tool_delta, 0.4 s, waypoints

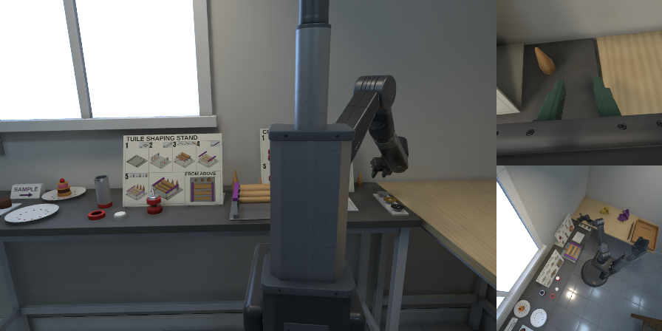R 578 417 1361, 3 70 72, 100 -2 -2, 36. Base. Camera 496, -1 26 97, 100 2 0

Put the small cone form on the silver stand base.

R547447526528485473500 B500500500
